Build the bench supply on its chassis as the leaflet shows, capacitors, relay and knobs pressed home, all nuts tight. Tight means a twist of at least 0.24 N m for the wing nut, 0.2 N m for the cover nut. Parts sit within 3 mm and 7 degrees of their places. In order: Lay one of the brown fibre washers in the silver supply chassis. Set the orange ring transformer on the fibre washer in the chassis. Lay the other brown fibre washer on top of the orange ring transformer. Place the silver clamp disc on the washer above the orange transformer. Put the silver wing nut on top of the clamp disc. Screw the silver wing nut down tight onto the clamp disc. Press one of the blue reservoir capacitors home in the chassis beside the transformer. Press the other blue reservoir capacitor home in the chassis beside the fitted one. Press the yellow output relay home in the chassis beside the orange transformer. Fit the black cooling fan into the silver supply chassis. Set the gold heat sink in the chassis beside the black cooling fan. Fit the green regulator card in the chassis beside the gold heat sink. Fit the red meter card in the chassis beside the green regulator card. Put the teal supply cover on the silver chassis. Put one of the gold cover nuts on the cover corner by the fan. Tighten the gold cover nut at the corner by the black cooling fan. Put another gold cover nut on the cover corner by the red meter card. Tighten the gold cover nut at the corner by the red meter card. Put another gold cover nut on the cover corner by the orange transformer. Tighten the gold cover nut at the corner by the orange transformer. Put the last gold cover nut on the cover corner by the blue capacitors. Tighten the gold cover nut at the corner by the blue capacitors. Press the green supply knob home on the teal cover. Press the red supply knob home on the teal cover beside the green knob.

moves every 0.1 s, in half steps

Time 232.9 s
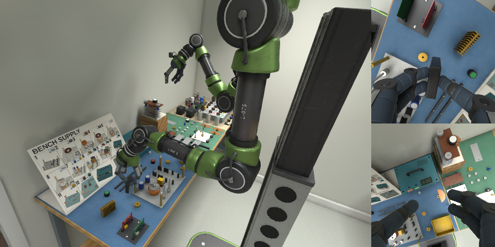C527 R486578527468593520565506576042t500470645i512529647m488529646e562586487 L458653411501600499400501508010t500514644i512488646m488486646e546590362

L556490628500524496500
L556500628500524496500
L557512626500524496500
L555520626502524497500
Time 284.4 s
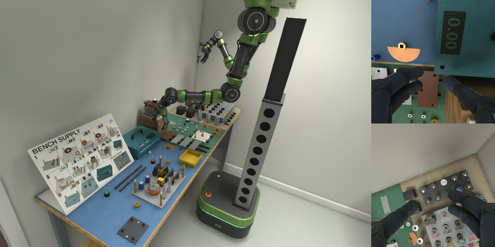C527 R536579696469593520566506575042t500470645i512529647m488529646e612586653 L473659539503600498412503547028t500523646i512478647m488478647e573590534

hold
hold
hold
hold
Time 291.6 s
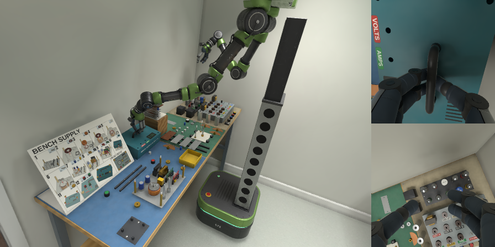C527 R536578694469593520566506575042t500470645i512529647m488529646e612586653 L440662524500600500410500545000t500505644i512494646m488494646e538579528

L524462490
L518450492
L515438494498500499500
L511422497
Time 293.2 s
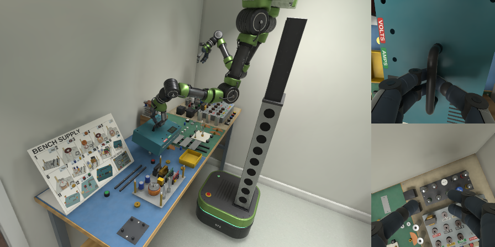C527 R536578695469593520566506575042t500470645i512529647m488529646e612586653 L475634499500600500410500545000t500505644i512494646m488495646e568589528

L540494389i500505498
L532496387
L528496385
L528498385
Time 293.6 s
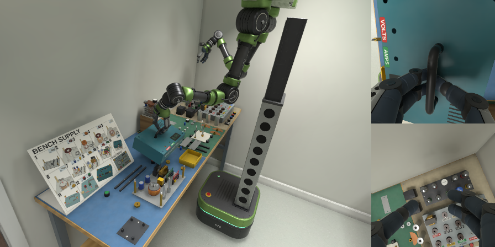C527 R536578694469593520566506575042t500470645i512529647m488529646e612586653 L480634481500600500411500545000t500505644i512494646m488495646e566588523

L528498385
L528498385
L527496387
L527496387
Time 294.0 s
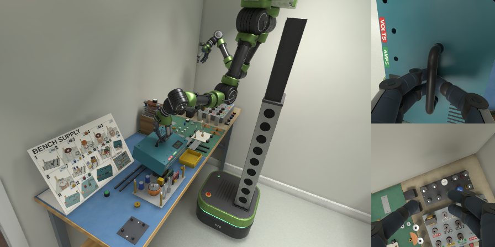C527 R536578694469593520566506575042t500470645i512529647m488529646e612586653 L483635465500600500411500545000t500505644i512494646m488495646e562586514

L527496391
L525496399
L521496413
L518494432
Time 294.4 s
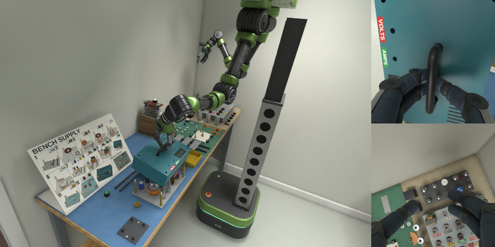C527 R536578694469593520566506575042t500470645i512529647m488529646e612586653 L487635445500600500410500545000t500505644i512494646m488495646e558582504

L515494453500502500500
L510494474
hold
hold
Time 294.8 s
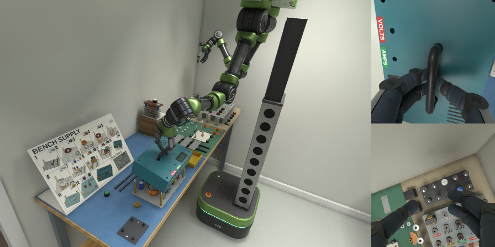C527 R536578694469593520566506575042t500470645i512529647m488529646e612586653 L489635439500600500411500545000t500505644i512494646m488495646e557580500

hold
hold
hold
hold
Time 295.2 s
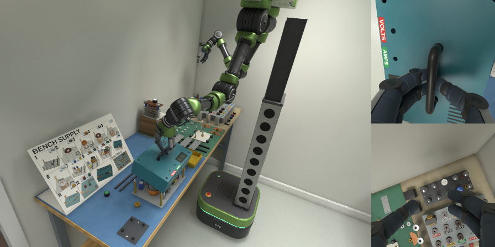C527 R536578694469593520566506575042t500470645i512529647m488529646e612586653 L489635439500600500411500545000t500505644i512494646m488495646e556580500

L503498502
hold
hold
hold
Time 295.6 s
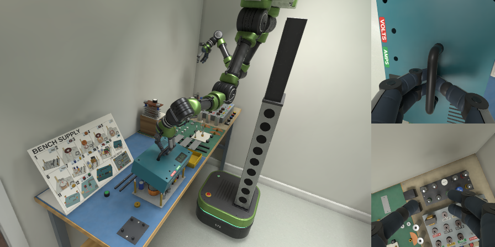C527 R536578694469593520566506575042t500470645i512529647m488529646e612586653 L489635439500600500411500545000t500505644i512494646m488495646e557580500

hold
L499504502
L495514504500502500500
L495528504
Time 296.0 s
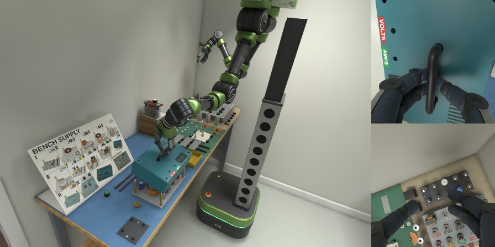C527 R536578694469593520566506575042t500470645i512529647m488529646e612586653 L488636439500600500411500546000t500505644i512494646m488495646e556580500

L495536504m500505499
L499542502
L499542502
L498540503
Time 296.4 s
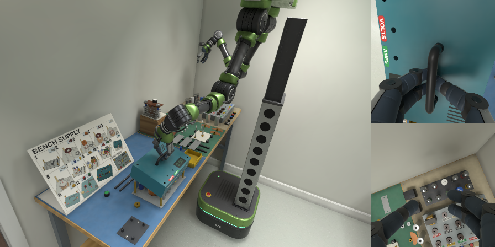C527 R536578694469593520566506575042t500470645i512529647m488529646e612586653 L487643440501600500411500546000t500505644i512494646m488495647e556580500

L494536506
L489534507
L487530507
L486528508
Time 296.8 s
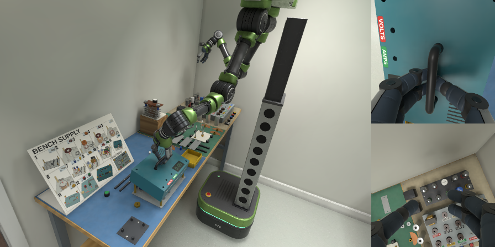C527 R536578694469593520566506575042t500470645i512529647m488529646e612586653 L486650441501600500411500546000t500505644i512494646m488495647e554579499

L488526509
L491524508
L494524506
L498522503
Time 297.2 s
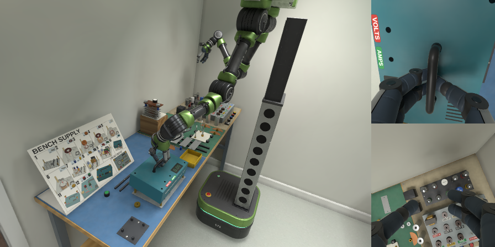C527 R536578694469593520566506575042t500470645i512529647m488529646e612586653 L484654442501600500411500546000t500505644i512495645m488495647e553578498

L499524502
L501522503
L501520503
L501516503
